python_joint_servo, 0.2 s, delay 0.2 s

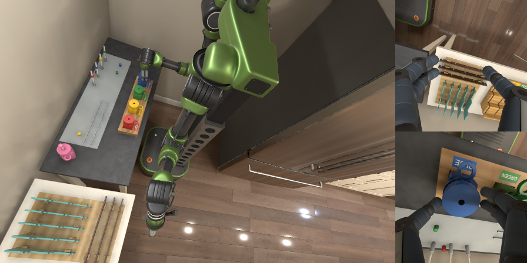R joints -12 -18 119 -36 -93 -103, 356 -219 959, -3 6 -100, -35 93 6, 60, tips 0 -39 145, 12 38 147, -12 38 147. L joints 81 5 129 -14 -96 -165, 117 631 1151, 0 0 -100, -22 97 0, 70, tips 0 44 146, 12 -43 147, -12 -43 147. Torso joints 788. Base. Camera 213 655 2012, -24 -46 -85, -94 -13 33
right.servo_j([-0.207, -0.320, 2.070, -0.627, -1.629, -1.804])
right.gripper.move(0.060)
right.move_thumb(0.000, -0.039, 0.145)
right.move_index(0.012, 0.038, 0.147)
right.move_middle(-0.012, 0.038, 0.147)
left.servo_j([1.419, 0.096, 2.255, -0.241, -1.680, -2.876])
left.gripper.move(0.070)
left.move_thumb(0.000, 0.044, 0.146)
left.move_index(0.012, -0.043, 0.147)
left.move_middle(-0.012, -0.043, 0.147)
torso.move(0.788)
base.move(0.000, 0.000, 0.000)

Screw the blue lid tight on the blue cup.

right.servo_j([-0.063, -0.440, 2.155, -0.200, -1.098, -2.800])
right.gripper.move(0.061)
right.move_thumb(0.000, -0.040, 0.146)
right.move_index(0.012, 0.039, 0.147)
